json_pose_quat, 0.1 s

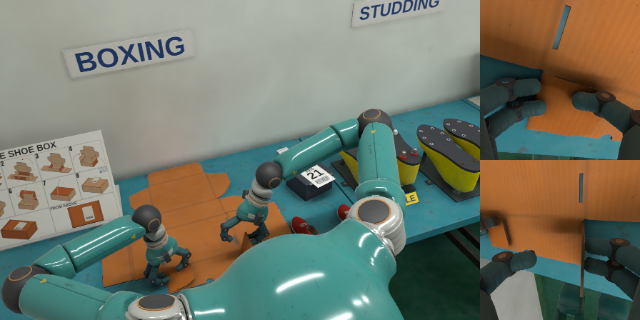R 395 -57 65, 6 41 -91, -14 -90 -41, 47, tips 0 -32 130, 12 32 131, -12 32 131. L 426 139 3, -2 -13 -99, 13 -98 13, 27, tips 0 20 127, 12 -27 130, -12 -21 128. Base. Camera -354 249 949, 74 -32 -59, -44 -90 -6
{"right": {"position": [0.395, -0.057, 0.065], "rotation": [0.210, -0.975, 0.074, -0.016], "gripper": 0.047, "thumb": [0.000, -0.032, 0.130], "index": [0.012, 0.032, 0.131], "middle": [-0.012, 0.032, 0.131]}, "left": {"position": [0.426, 0.139, 0.003], "rotation": [0.065, 0.996, 0.066, -0.014], "gripper": 0.027, "thumb": [0.000, 0.020, 0.127], "index": [0.012, -0.027, 0.130], "middle": [-0.012, -0.021, 0.128]}, "base": [0.000, 0.000, 0.000]}

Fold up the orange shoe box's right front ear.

{"right": {"position": [0.400, -0.027, 0.068], "rotation": [0.234, -0.969, 0.073, -0.018], "gripper": 0.046, "thumb": [0.000, -0.033, 0.130], "index": [0.012, 0.030, 0.130], "middle": [-0.012, 0.030, 0.131]}, "left": {"position": [0.425, 0.137, -0.002], "rotation": [0.067, 0.996, 0.065, -0.016], "gripper": 0.036, "thumb": [0.000, 0.026, 0.129], "index": [0.012, -0.026, 0.130], "middle": [-0.012, -0.026, 0.131]}}
